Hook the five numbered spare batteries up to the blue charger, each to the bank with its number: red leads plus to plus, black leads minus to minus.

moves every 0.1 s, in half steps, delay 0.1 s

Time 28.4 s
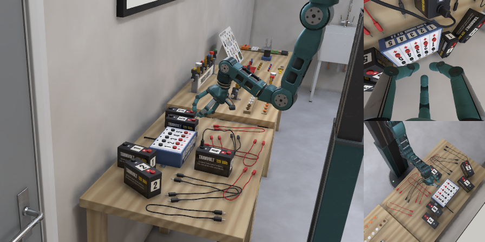C523 R528671680432573487436434461026t500479653i519511653m482511653e610637649

R515528540468554514500
R520534535465554511500
R526540526464554508500
R526544520463552506500
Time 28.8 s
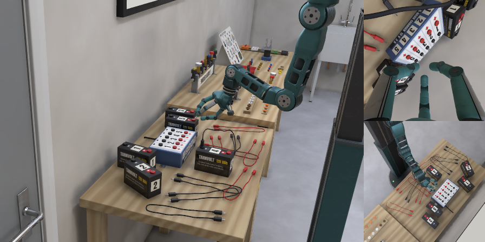C523 R532677688423564499436423504026t500479653i519511653m482511653e615638649

R528550510461552505500
R528552506459552504500
R529556499460550502500
R528558497458550501500
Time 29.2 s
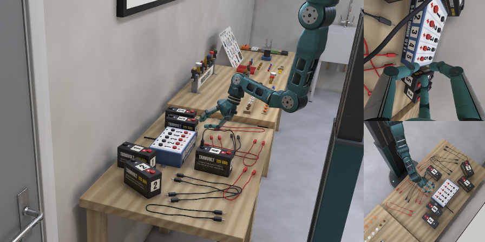C523 R537687690423563510448429548026t500479653i519511653m482511653e619638647

R524558495459550499500
R522560494458550497500
R519562495459550495500
R516562498461548494500
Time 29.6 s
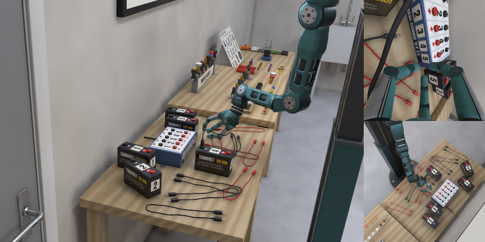C523 R543701689430569518475452584026t500479653i519511653m482511653e621639645

R511550500470538493500
R508536501481526494500
R504518500491512496500
hold
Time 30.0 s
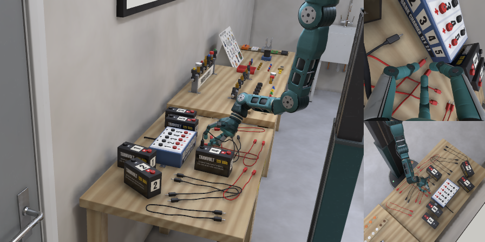C523 R545710690437574521492467594026t500479653i519511653m482511653e620638647

R500500500500500500500
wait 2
R485512504502496501500
R472526510502494501500
R468536512
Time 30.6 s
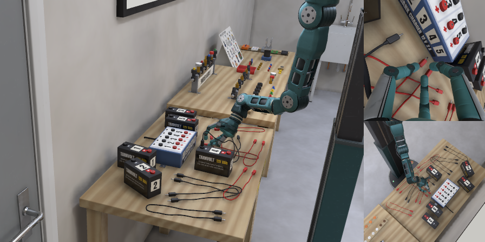C523 R543711690436574520491466594026t500479653i519511653m482511653e618638650

R476538509
R489530504
R497518501
R503512499
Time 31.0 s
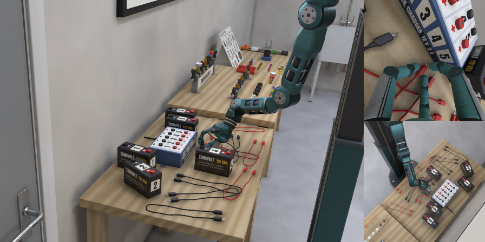C523 R539717692435574520490466594024t500480652i519511653m482510652e613637654

Rt500498501
Rt500497501
Rt500496502
Rt500499502i497498500m501499501
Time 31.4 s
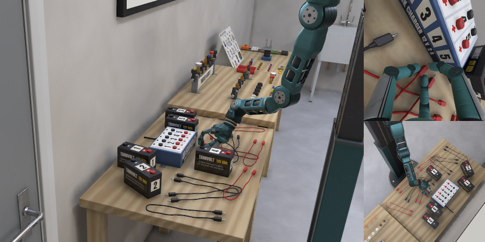C523 R539717692435573520490466594023t500481651i519511653m483510652e613637654

Rt500502502i495497500m503498501
Rt500503501m504498500
Rt500503501i495497499m504498500
Rt500498501i495497500m499500500
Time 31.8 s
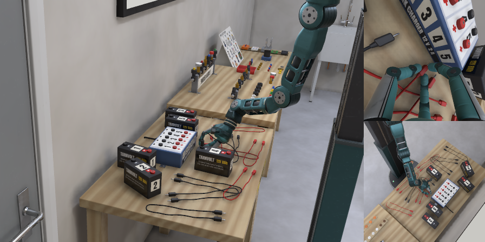C523 R539718691435574520490466594016t500485652i515509653m486508652e613637654

Ri495497500
Ri495497500
Ri495497500
Ri495497500
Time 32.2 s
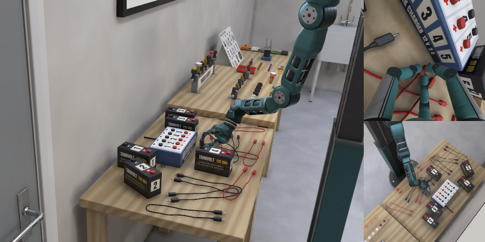C523 R539718692435574520490466594011t500485651i510506653m486508652e613637654

Rt500501500i496498498m502499499
Rt500504498i492495494m507496497
hold
R500506500i492495495
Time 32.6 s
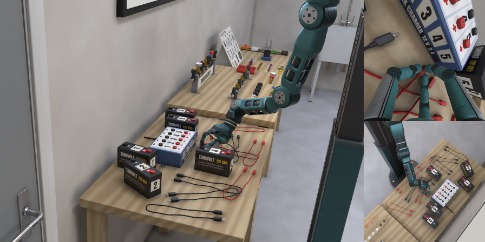C523 R539718692435573520490466593011t500485651i509505653m486508652e613637654

R503498499
R503490499
R501480498
R500470500t500505498m508495496
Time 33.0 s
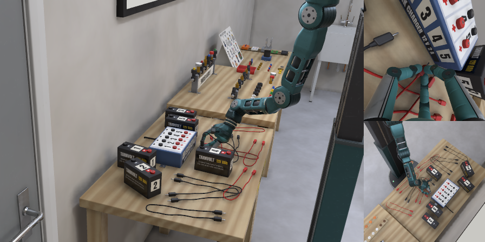C523 R539717692436574520490466594007t500486651i505503651m487508652e614637654

R500472500t500507497m509494495
R500480500t500508497i496498498m510494495
Ri492496495
R500498500
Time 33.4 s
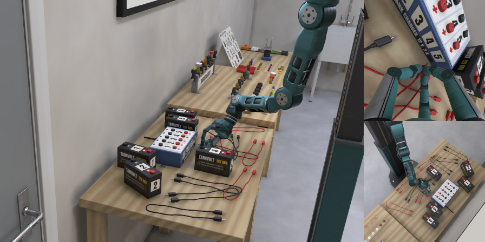C523 R539712692436574520490466594005t500486651i504502650m487507652e615638652

hold
hold
R511478494504494502500
R520454489509486504500
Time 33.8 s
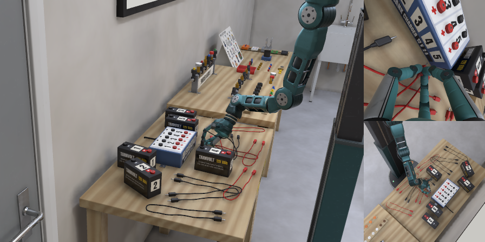C523 R539712692436574520490466594004t500486652i502501649m487507652e615638652

R514424484518474508500
R498406480526464511500t500509496i492495495m512493493
R480398476532456512500t500510495i490494494m514492492
R464402473534452513500t500512494i489494492m515491491
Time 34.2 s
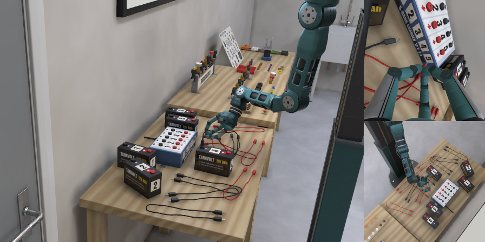C523 R541695688428567516474452584004t500486652i502501649m487507652e622639645

R454408471538450512500
R449414467542450509500
R451426463543452506500i490494493
R455436458545454502500
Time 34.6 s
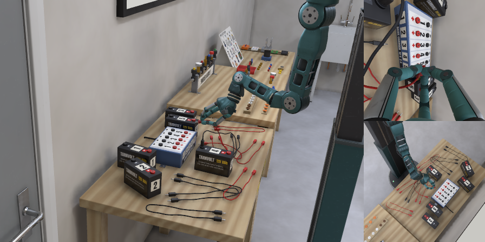C523 R532678682420560507455432558003t500486652i501501649m487507652e620639645

R464450454548456499500t500510495i493496495m513493493
R473462451550458496500t500508497i495497497m510494495
R488478447552462492500
R501488444553464488500
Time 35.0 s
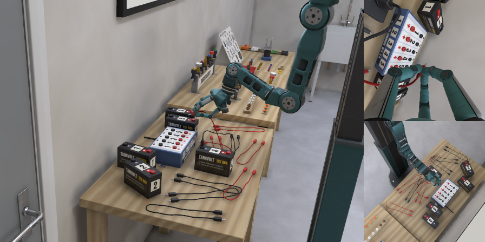C523 R525667673419559502442420516003t500486652i501501649m487507652e617638645

R518498440554466486500t500508496m511494494
R528502440554468486500
R540502439555466489500
R543496436554464491500
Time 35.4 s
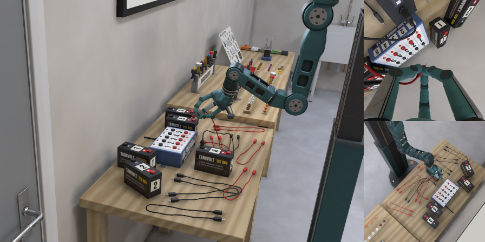C523 R528666659424565507437430466003t500486652i501501649m487507652e624639641

R546492435553462493500
R547490433550460496500
R547490433547456497500
R546490435545452496500
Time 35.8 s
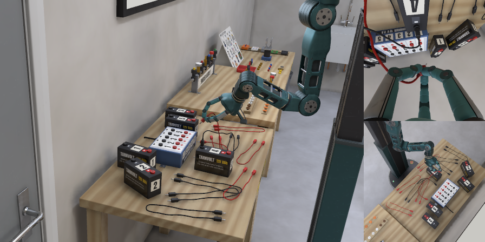C523 R537665647425566510447450431003t500486652i501501649m487507652e632638643

R545498441544452493500
R547508448543452491500
R552524462544452484500
R553538478544454480500
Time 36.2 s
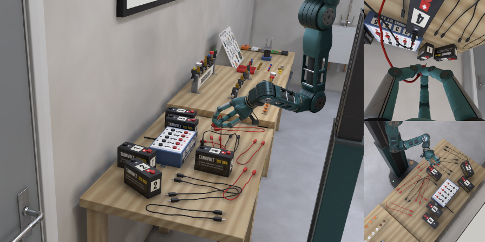C523 R548665634426567506477483404003t500486652i501501649m487507652e639637652

R555552498545458476500
R555562515544464474500
R548566530542470475500
R539564537535476480500
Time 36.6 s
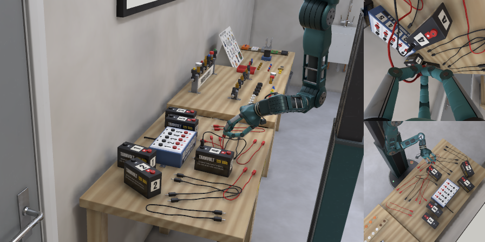C523 R560676634437577510505517402003t500486652i501501649m487507652e643635660

R522548525521486487500
R509530510
R500514500
hold
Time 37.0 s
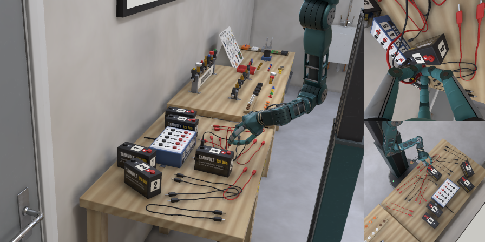C523 R564685639442580514516528405003t500486652i501501649m487507652e644634662

hold
hold
R500498500501500498500
R500502500500500489500
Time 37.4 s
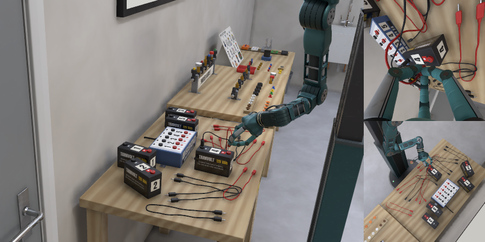C523 R564685639442580514516528405003t500486652i501501649m487507652e644634662

R500506500501502478500
R501514498499502482500
R501520498
R500522500
